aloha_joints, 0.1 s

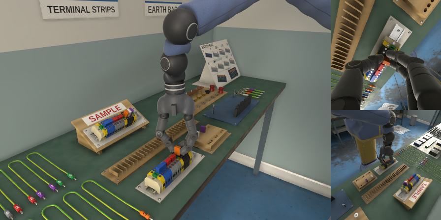R joints 120 38 -121 128 -66 17 -36, 571 -170 75, -10 2 -99, -84 -53 8, 8, tips 0 -17 176, 15 9 175, -15 18 178. Torso joints 573. Camera 203 308 473, 60 -68 -41, -75 -66 1
[2.097, 0.665, -2.113, 2.242, -1.156, 0.299, -0.622, 0.05, 0.000, -0.017, 0.176, 0.015, 0.009, 0.175, -0.015, 0.018, 0.178, 0.573]

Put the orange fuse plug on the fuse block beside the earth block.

[2.096, 0.664, -2.112, 2.241, -1.156, 0.298, -0.622, 0.08, 0.000, -0.020, 0.176, 0.015, 0.013, 0.176, -0.015, 0.020, 0.178, 0.573]
